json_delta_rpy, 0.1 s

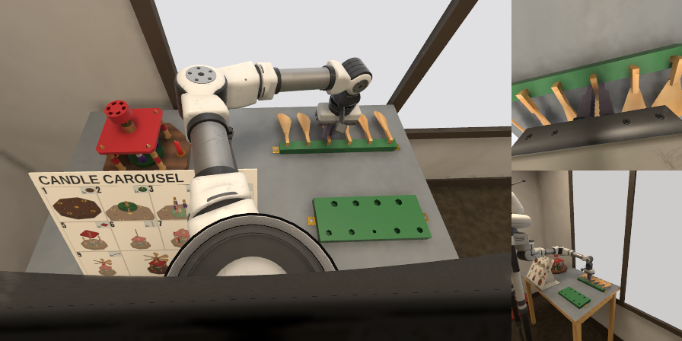R 712 -247 43, 1 1 -100, 0 100 1, 9. Base. Head -2 60. Camera 237 -2 658, 50 -2 -87, -3 -100 0

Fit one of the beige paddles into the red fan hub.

{"arm": {"position": {"x": -0.3, "y": 1.0, "z": 13.0}, "rotation": {"roll": 0.0, "pitch": 0.1, "yaw": 0.5}, "grip": 0.00}}
